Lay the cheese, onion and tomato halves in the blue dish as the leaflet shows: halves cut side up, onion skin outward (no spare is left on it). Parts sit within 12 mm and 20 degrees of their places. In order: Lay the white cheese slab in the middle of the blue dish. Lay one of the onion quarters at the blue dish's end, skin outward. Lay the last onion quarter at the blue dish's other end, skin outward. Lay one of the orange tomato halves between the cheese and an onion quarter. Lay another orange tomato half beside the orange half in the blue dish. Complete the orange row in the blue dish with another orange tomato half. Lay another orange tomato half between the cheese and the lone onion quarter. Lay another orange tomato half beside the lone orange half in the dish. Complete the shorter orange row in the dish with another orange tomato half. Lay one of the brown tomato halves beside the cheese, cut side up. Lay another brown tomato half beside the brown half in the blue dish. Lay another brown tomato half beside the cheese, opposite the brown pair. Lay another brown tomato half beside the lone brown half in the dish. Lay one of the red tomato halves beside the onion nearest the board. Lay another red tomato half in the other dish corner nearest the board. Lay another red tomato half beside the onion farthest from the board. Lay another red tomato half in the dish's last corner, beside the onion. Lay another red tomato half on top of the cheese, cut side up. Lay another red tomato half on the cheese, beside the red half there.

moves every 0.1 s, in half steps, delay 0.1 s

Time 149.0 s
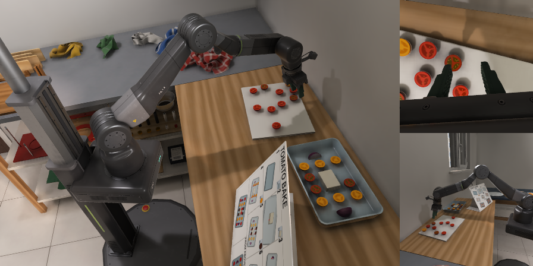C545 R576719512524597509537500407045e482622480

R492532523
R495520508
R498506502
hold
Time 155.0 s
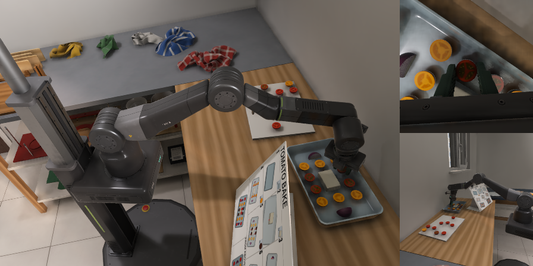C545 R595730415517597519573501432032e501640428

hold
hold
hold
hold
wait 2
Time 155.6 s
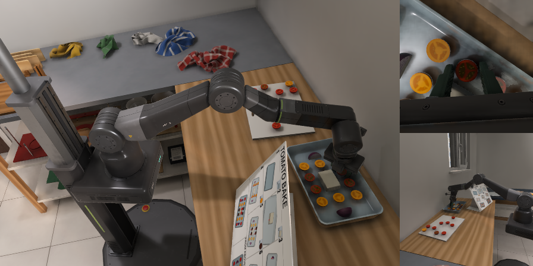C545 R595732415518596519573500432040e501641428

R498498504
hold
hold
hold
R498468500
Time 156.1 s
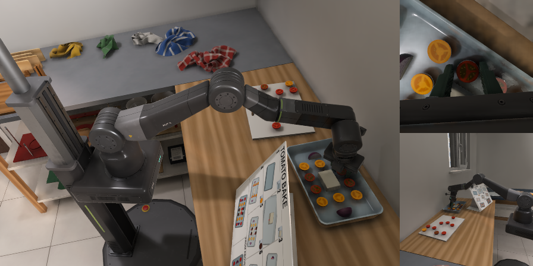C545 R595732416518596519573500432040e501640428

R495438506500500500504
R479424526498494500500
R461432550496488504500
R447448571493480505500
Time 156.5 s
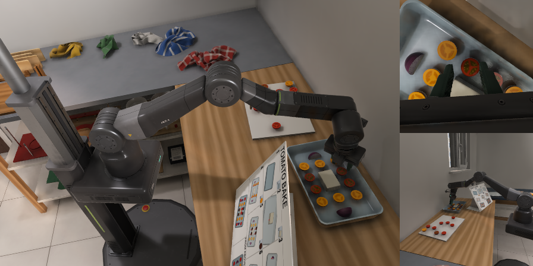C545 R594722418517597519574500433040e498633430

R436470580491472507500
R431484586489466507500
R431492588489466507500
R431496588489466507500
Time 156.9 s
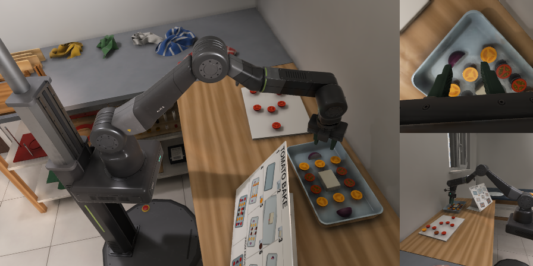C545 R581714435510598516586499449044e491619440

R433498586489466507500
R434500584487468505500
R434504584488468503500
R434508582488468503500
